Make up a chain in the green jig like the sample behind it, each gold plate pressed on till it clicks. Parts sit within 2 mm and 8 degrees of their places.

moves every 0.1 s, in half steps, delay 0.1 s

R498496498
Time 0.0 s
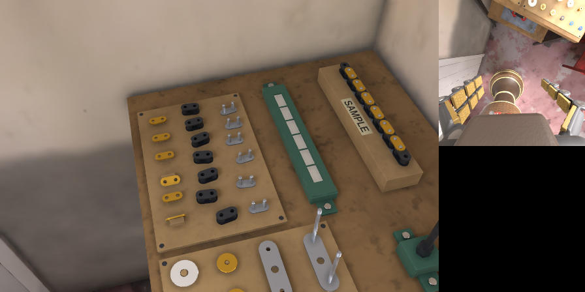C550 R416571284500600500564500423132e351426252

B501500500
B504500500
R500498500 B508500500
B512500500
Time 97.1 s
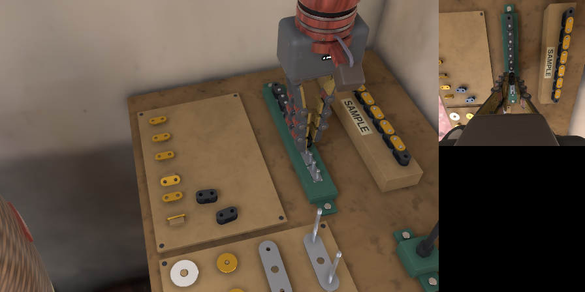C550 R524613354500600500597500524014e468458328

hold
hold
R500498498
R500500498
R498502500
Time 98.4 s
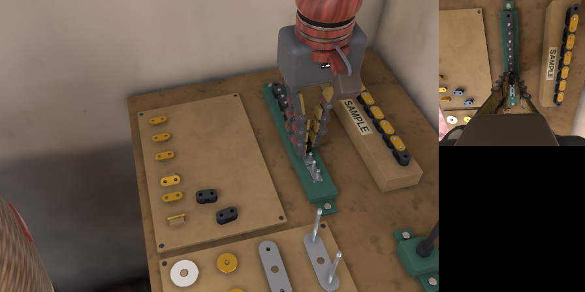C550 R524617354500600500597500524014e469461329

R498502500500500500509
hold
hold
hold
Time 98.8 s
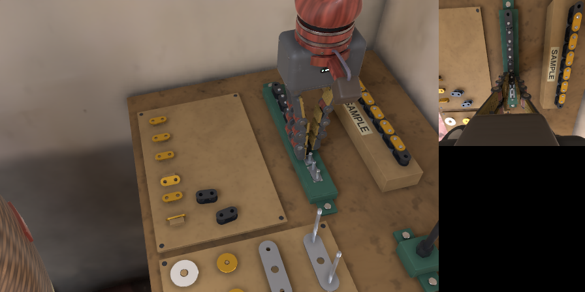C550 R524617354500600500597500524018e470462329

hold
hold
hold
R498494500
R498478500
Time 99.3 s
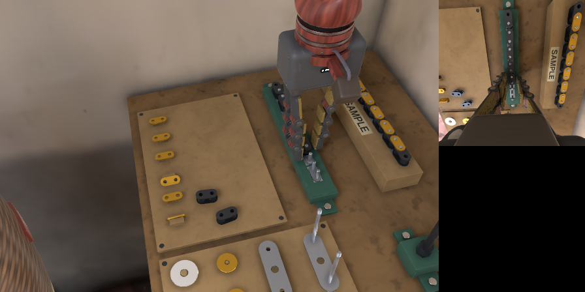C550 R524617354500600500597500524023e470462329

R495462497500502500500
R484464490500520498500
R469478483500538500500
R458486479500552500500
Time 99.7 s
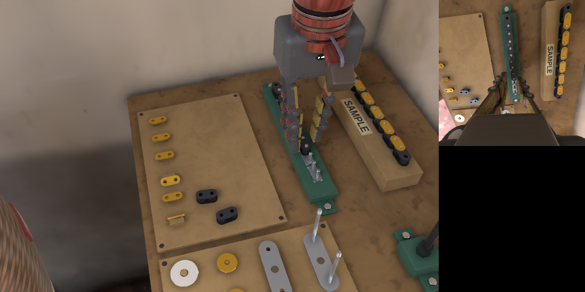C550 R520611351500600500600500504023e466456327

R454488478500560500500
R446492474500566500500
R443494471500572500500
R439496468500578500500
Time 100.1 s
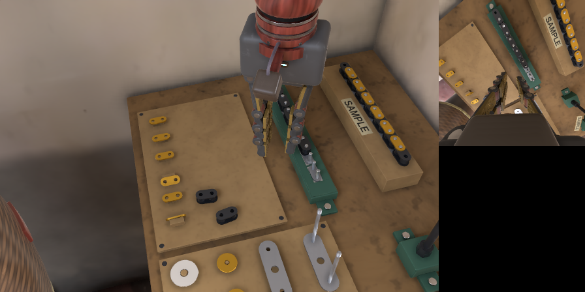C550 R508610346501600500589499454023e460451324

R437500468500580502500
R437504470500580502500
R439508470500576500500
R447508472500570500500
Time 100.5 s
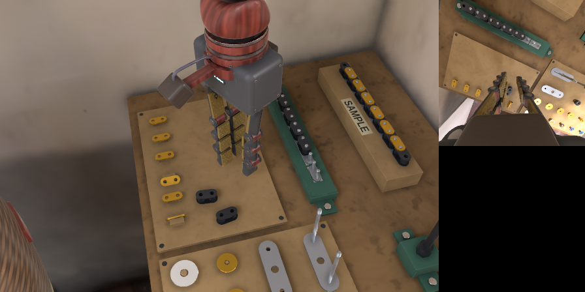C550 R495612339501600500549500413023e455447321

R452510475500562500500
R458512479500554500500
R463512482500546502500
R478514489500528502500
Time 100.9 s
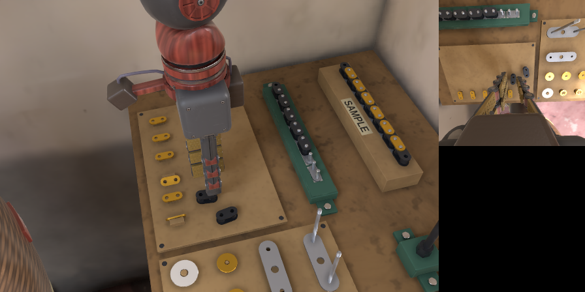C550 R488614335501600500516500401023e453447320

R493516496
R498510500
hold
hold
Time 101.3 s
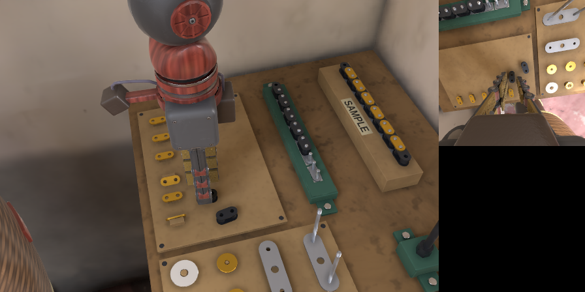C550 R487617335500600500512500401023e455449321

hold
R498506498
R500514498
R498516500
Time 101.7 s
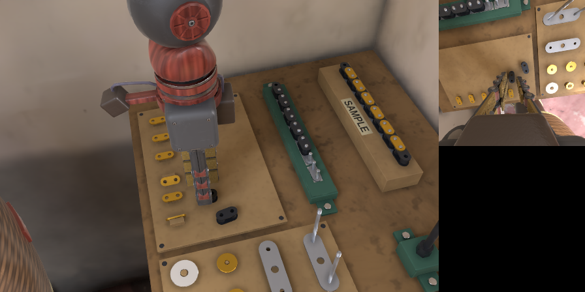C550 R487619335500600500512500401023e456450321

R498510500
R498504500
R500500498502500498487
hold
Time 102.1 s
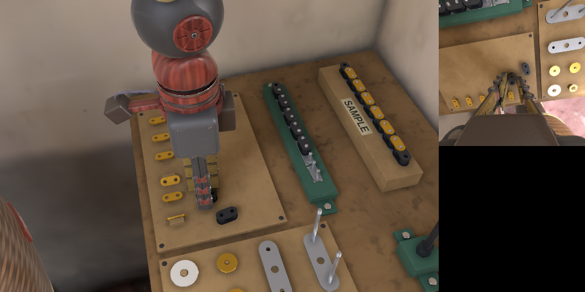C550 R487621335501600500512500401023e457452322

R498498500500500500500
hold
hold
hold
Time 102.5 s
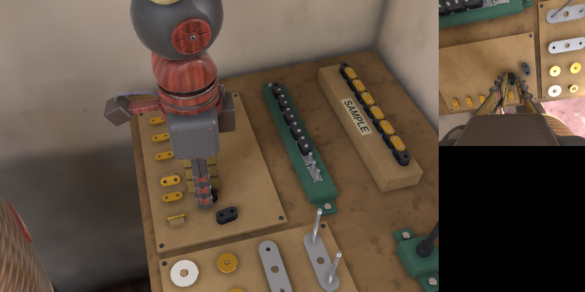C550 R487621335501600500512500401015e457452322

R498496498
hold
R498496500500500500496
R498496500500500500505
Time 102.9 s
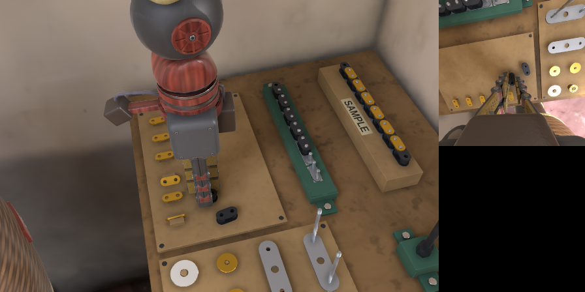C550 R487621335501600500512500401014e457452322

hold
hold
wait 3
R498476500
R502458500500496500500
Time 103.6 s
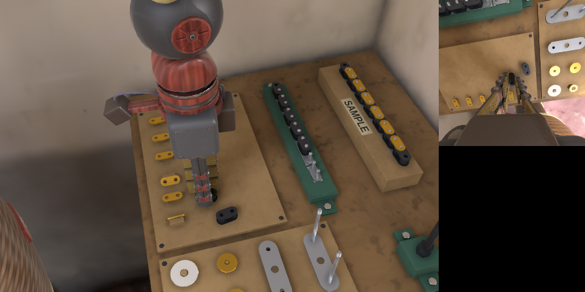C550 R487618335501600500512500401014e456451321

R516458503500480500500
R529470506500462500500
R541478511500450500500
R546480512500442500500
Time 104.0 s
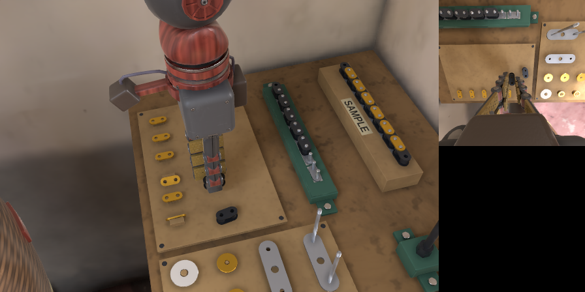C550 R494612337501600500541500409014e454447320

R552480513500434500500
R556482516500428498500
R560484517500422498500
R564488518500420498500
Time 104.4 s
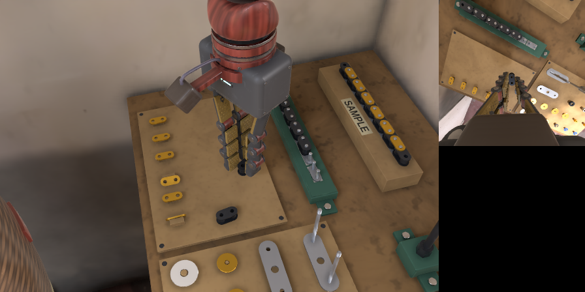C550 R505609340501600500579500438014e457448320

R564492516500420500500
R560498515500424500500
R554502516500432498500
R546504514500438498500
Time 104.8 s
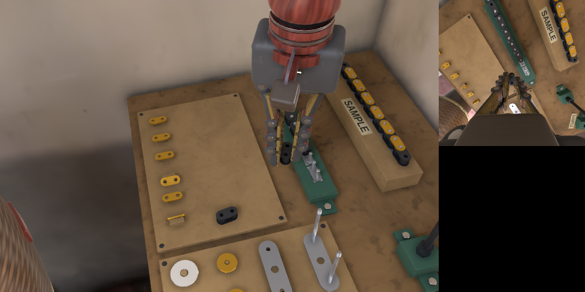C550 R520609344500600500600500495014e463453322

R538506512500444498500
R535508510500454498500
R521512507500472498500
R506512501
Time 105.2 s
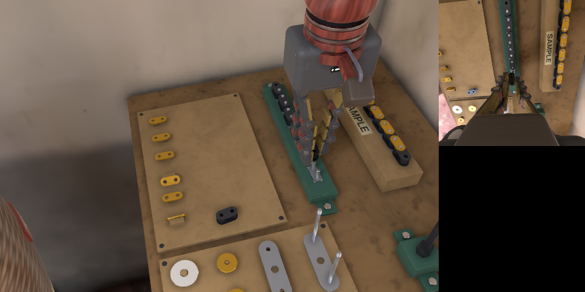C550 R526611346500600500597500523014e468457323

R496506499
R496500499
hold
hold
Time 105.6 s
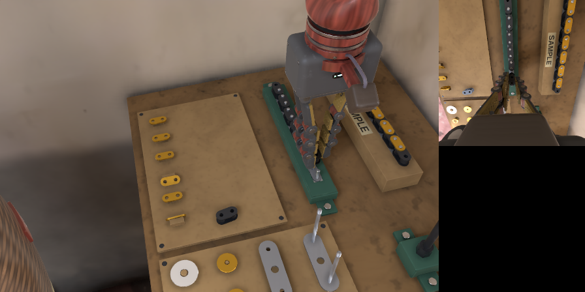C550 R526613346501600500597499523014e468458323

R498498500
R498500500
R498502500
R498504500
hold
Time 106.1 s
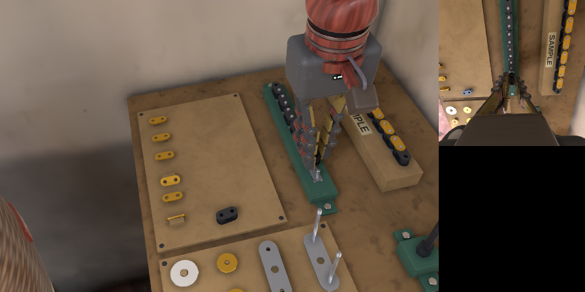C550 R526614346501600500597499523014e469459323

hold
hold
R498504500
R498512500
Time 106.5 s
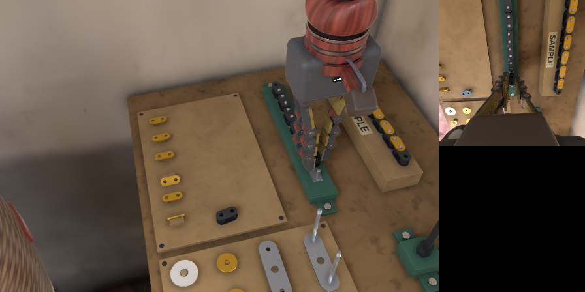C550 R526615346501600500597499523014e469459323

R498514500
R500508500500500500510
R498502500500500500509
hold
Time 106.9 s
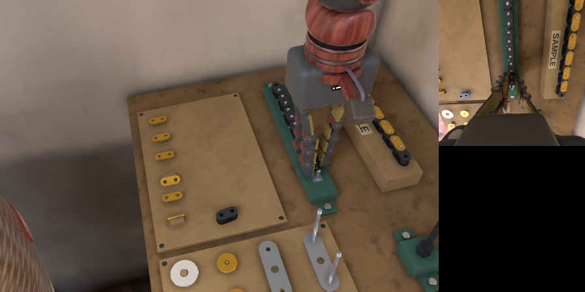C550 R526617346500600500597500523014e471461324

hold
hold
hold
R498494500
